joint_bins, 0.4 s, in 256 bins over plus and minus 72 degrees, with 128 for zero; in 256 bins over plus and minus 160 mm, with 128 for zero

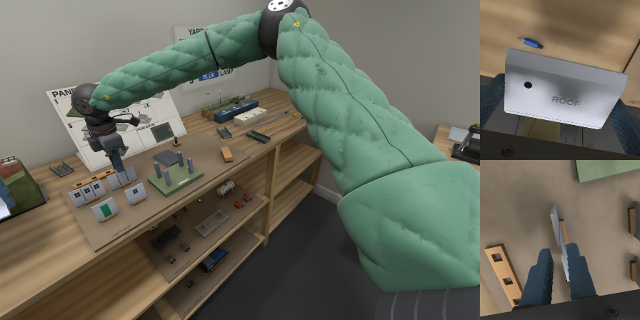R joints 115 19 -119 94 -66 70 136, 796 26 86, -1 0 -100, -95 -31 1, 16. L joints 100 60 -88 119 -71 99 -101, 629 274 160, -16 -5 -98, 31 -95 0, 105. Torso joints 505. Camera 140 -40 482, 72 -41 -56, -49 -87 1

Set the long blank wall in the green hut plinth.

127 128 127 129 126 126 130 38 128 128 128 128 128 128 128 221 128
